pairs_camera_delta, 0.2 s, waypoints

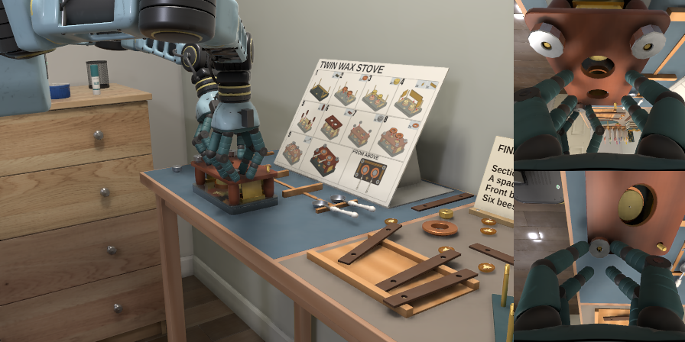R -36 0 1008, 3 96 27, 84 -17 51, 24, tips 19 -19 131, 19 20 131, -19 16 131, -19 -15 131. L -61 -36 1125, 27 95 -16, 86 -16 49, 60, tips 19 38 131, 19 -38 131, -19 -38 131, -19 38 131. Base. Camera 1179, -3 -96 -27

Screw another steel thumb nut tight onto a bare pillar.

R: position x=-7 y=+2 z=-2 rotation rx=+0.8 ry=+27.3 rz=+7.7 grip=-19 thumb thumb_x=+0 thumb_y=+14 thumb_z=-5 index index_x=+0 index_y=-20 index_z=-8 middle middle_x=+0 middle_y=-16 middle_z=-8 ring ring_x=+0 ring_y=+15 ring_z=-7 | L: position x=+1 y=+12 z=+4 rotation rx=-0.2 ry=+0.1 rz=+0.0 grip=+10 thumb thumb_x=+1 thumb_y=+4 thumb_z=+1 index index_x=+0 index_y=-6 index_z=+1 middle middle_x=+0 middle_y=+0 middle_z=+0 ring ring_x=+0 ring_y=+1 ring_z=+0 | base forward=+0 left=+0 turn_left=+0.0
